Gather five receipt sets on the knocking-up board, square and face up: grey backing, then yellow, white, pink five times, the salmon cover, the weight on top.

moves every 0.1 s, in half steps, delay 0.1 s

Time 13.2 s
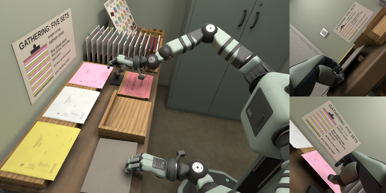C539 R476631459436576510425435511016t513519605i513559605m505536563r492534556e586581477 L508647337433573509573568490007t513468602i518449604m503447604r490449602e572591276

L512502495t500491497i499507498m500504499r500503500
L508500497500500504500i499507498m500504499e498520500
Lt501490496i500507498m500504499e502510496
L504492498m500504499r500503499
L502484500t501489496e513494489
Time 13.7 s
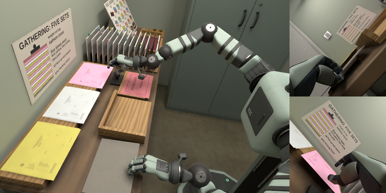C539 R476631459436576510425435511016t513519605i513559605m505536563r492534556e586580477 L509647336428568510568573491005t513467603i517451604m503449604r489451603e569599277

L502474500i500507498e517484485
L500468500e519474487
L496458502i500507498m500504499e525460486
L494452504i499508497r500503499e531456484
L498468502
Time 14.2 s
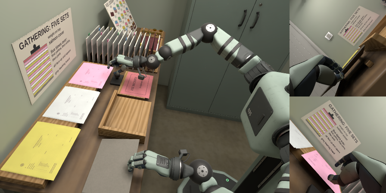C539 R476631459436576510425435511016t513519605i513559605m505536563r492534556e586580477 L508640336428568510568573491002t513465602i518452605m503451604r489452602e574593273

hold
Lt501490496
hold
L502494500
L496476502500500506500i500508497
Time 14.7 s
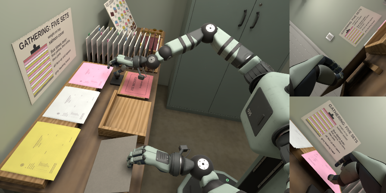C539 R476631459436576510425435511016t513519605i513559605m505536563r492534556e586581477 L507636336428569510568573491000t513465602i517452604m503452604r489453602e577590271

L488454505501498510500
L483434511503500512500
L481420519503500514500t501491497r501503499
L487420535501500516500
L494422554501500516500t500493498i500509497m500502500
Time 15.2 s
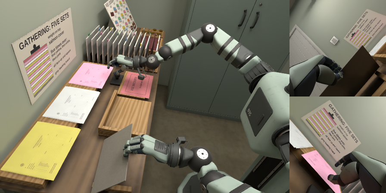C539 R476631459436576510425435511016t513519605i513559605m505536563r492534556e586581477 L503622338422562510561579492000t513463602i517452604m503452604r489453602e579584271

L501434570501500514500i500510496
L510448581501500510500i500511496m500503499
L517462590501500508500
L521470594502502506500
L523478596502502504500
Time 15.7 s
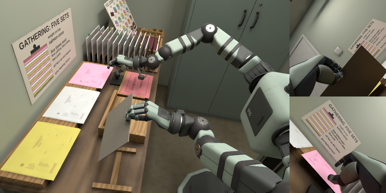C539 R476631459436576510425435511016t513519605i513559605m505536563r492534556e586581477 L503606358415552511552585493000t513463602i518452605m503453604r490454602e571577283

L523484594
L527486596
L527492594500502502500
L524496586
L521502574500500500500
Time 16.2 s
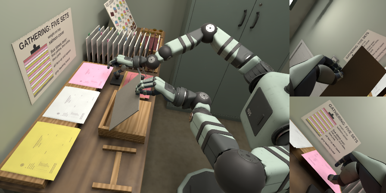C539 R476631459436576510425435511016t513519605i513559605m505536563r492534556e586581477 L509602384414551512550586493000t513463602i518453605m503453604r490454602e557584303

L516504553500500498500
L509506537
L505502516
L504500504500502500500
hold
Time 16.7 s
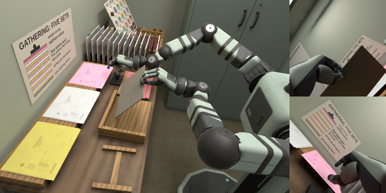C539 R476631459436576510425435511016t513519605i513559605m505536563r492534556e586580477 L512603398415551512551586493000t513463602i518453605m503453604r490454602e553587317

hold
hold
L502498496
L502496494
hold
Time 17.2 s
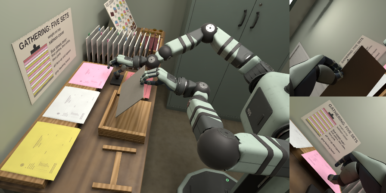C539 R476631459436576510425435511016t513519605i513559605m505536563r492534556e586580477 L512603398415551512551586492000t513463602i518453605m503453604r490454602e553587317

hold
hold
L502514498500498500500t499493497i499511495m501502499r500501500
L502530498
L504548498
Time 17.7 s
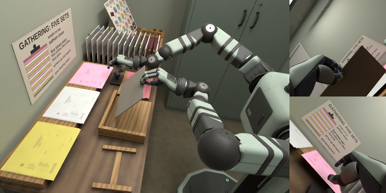C539 R476631459436576510425435511016t513519605i513559605m505536563r492534556e586581477 L512604397415552512551586493000t513463602i518453605m503453604r490454602e553587317

L504564496
L504570494r500503499
L504568494500500498500
L509564491500500496500
L513562485499498492500
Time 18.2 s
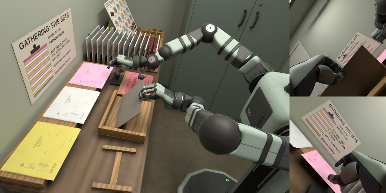C539 R476631459436576510425435511016t513519605i513559605m505536563r492534556e586581477 L512621397415552512551586493000t513464602i517453605m504453604r489454602e554582324

L517560485499498490500
L519562487499500488500
L517554491499500488500
L513546493499500488500t500489496m500501500
L504534494499500490500
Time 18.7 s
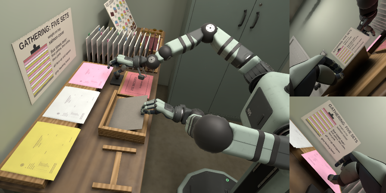C539 R476631459436576510425435511016t513519605i513559605m505536563r492534556e586580477 L516638394420559511559581492000t513466603i517455604m504453604r489454602e552587327

L496524494499500492500
L492516495498500494500
L490508497498500496500t501489496i500505498m500501500r500501500
L488500499499500488500t500496499i500502500r501500500
L490494501499500480500t500499500i500499500m500500499r500499500
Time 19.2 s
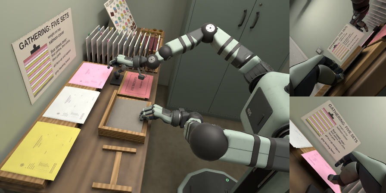C539 R476631459436576510425435511016t513519605i513559605m505536563r492534556e586581477 L515644393424565510564576491002t512468604i517455604m504453605r489455602e551593325

L492492499498500476500t500500499m500499500r500499500
L490494499496500476500t500497499i500500499m500501500r499500500
L492494499498500478500t500497499i500499500m500500501r500499500
L496496498497500482500t500498499i500497500m500498500r500498500
L504496494t500501499i500493501m500493500r500494500
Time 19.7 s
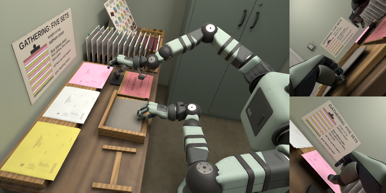C539 R476631459436576510425435511016t513519605i513559605m505536563r492534556e586581477 L514644394440580508579561490007t512473605i517455603m504452605r489454602e553618313

L516494495500500500500t500504498i500491501m500490500r500489500
L532474496503502514500t500505499i500492501m500491500r500491500
L540456497504502526500t500504500i500496501m500496500
L528450496506500533500t500502501i500498501m500500501
L510460497506498533500e499388538
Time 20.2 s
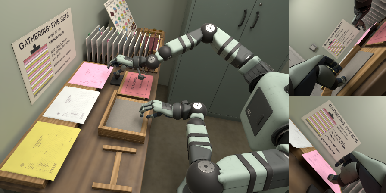C539 R476631459436576510425435511016t513519605i513559605m505536563r492534556e586580477 L518638393435576509575566489021t512477603i517445605m504442604r489443602e552608313

L502476496503498520500e504434526
Le503480508
hold
hold
Li500499500
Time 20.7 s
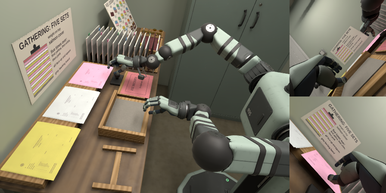C539 R476631459436576510425435511016t513519605i513559605m505536563r492534556e586580477 L519632392424564510564577491022t512478604i517444605m504443605r489443602e552592319

Lt500503501i500495501m500503498r500501500
Lt500513502i499484502m500514488r501510494
Lt500524501i496475501m501518474r502521480
Lt501528498i496474497m501515465r502522462
Lt501521497m501507471r502513464
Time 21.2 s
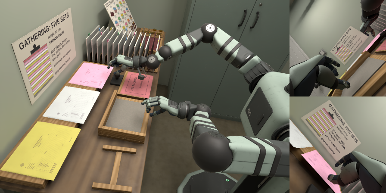C539 R476631459436576510425435511016t513519605i513559605m505536563r492534556e586580477 L519632392424565510564576491041t512495606i515423607m504460586r490460589e552592318

Lm501502486
Li499497499m500501495r500499490
Lm500500497r500499495
hold
hold
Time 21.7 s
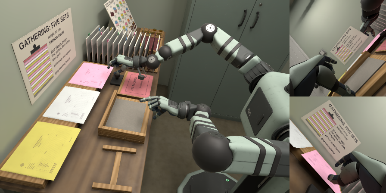C539 R476631459436576510425435511016t513519605i513559605m505536563r492534556e586580477 L519632392424565510564576491061t513511603i513411604m505464563r492466556e552593318

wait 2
L491484483500502502500t500493502i500508502
L476470466502502504500t500489502i500512502
L462470449t500487501i500514501
L450476440500500502500t500488500i500512500
L441482435t500491499i500511500
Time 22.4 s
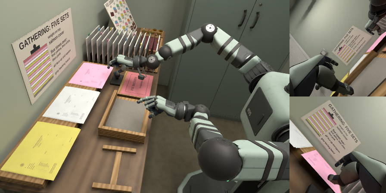C539 R476631459436576510425435511016t513519605i513559605m505536563r492534556e586580477 L514628386423563511563578491045t513501605i513423605m505464563r492466556e554590310

L435486433500502500500t500491500i500511500
L433490435t500491500i500511500
L432492437500502498500t500489500i500505500
L430496439500502496500t499498500i500501500
L426502436500500494500t500495499i501509498m500500499r500500499e525544458
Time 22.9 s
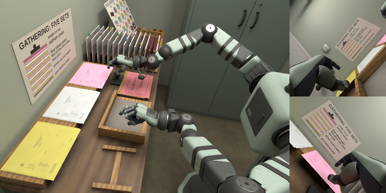C539 R476631459436576510425435511016t513519605i513559605m505536563r492534556e586580477 L496625369424564511563577490023t513486605i513438605m505464562r492466556e561596290

L426504440501500492500t500501500i500502500m500499500r500499500e518526473
L426506442499500492500t500497500m500499500r500499500e509512487
L424510446499500492500t500492499i500505499m500500499r500500499e504506496
L423514452499500490500t501482496i502517495m500500497r500500498
L431518461499500490500t500499500i500499500m500500501r500501500
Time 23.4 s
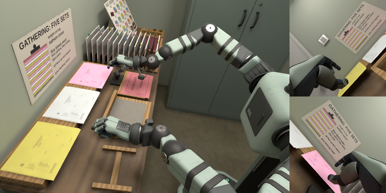C539 R476631459436576510425435511016t513519605i513559605m505536563r492534556e586580477 L476627353429569511568572490017t513482604i513442605m505463562r492466555e565602282

L440516470499500490500
L453516479497500490500m500500502
L469510488499498490500
L486504493
Lt500501500
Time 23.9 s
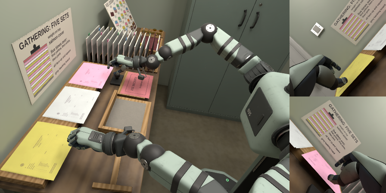C539 R476631459436576510425435511016t513519605i513559605m505536563r492534556e586580477 L460632345436576510576565489015t513480604i513441605m505463563r492467555e562602287

hold
L502498500
L498502502498500498500
L478524504497500488500
L460544505495500480500
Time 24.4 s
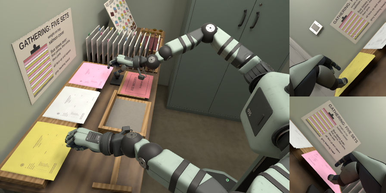C539 R476631459436576510425435511016t513519605i513559605m505536563r492534556e586580477 L459633345438578509577563489016t513481604i513441605m505463562r492467555e561602288

L467550506496500478500
L486540503497498482500e481516537
L492520501499498490500e486514527
R504496498500500500500 L488504501
L490494501
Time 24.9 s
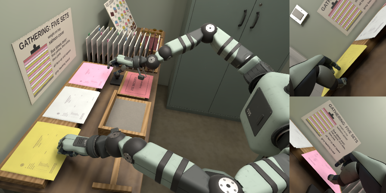C539 R476631459436576510425435511016t513519605i513559605m505536563r492534556e586581477 L452644346451587507586550488016t513481604i513441605m505463562r492467555e556604298

L498494502
L502490500
L504484498
L504482498
L504484500500500502500t500498500
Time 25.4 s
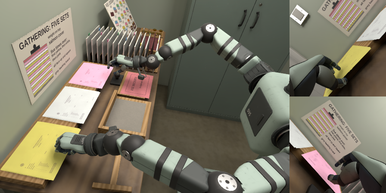C539 R476631459436576510424435511016t513519605i513559605m505536563r492534556e586581477 L451642346450587507586550488016t513481604i513441605m505463562r492467555e555603300

L506486500501502510500
L508490499503502518500t500496499i500503499m500500498r500499499
L510494497505500520500t500498500i500502500m500501500r500500501
L508498497505500520500t500496500i500503500r500500501
L506498498503500518500m500500501r500500501
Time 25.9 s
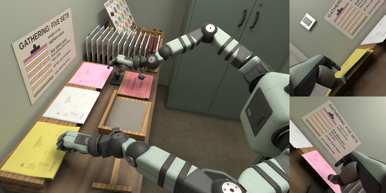C539 R476631459436576510424435511016t513519605i513559605m505536563r492534556e586581477 L452639346440580509579561489012t513478604i513443605m505464562r492466555e557604295

L506500500501500516500t500497500i500504500
L508500501501500514500t500497500
L508502499501500512500t500497500
L508502499t500497500i500503500
L508502499502500502500t500497500
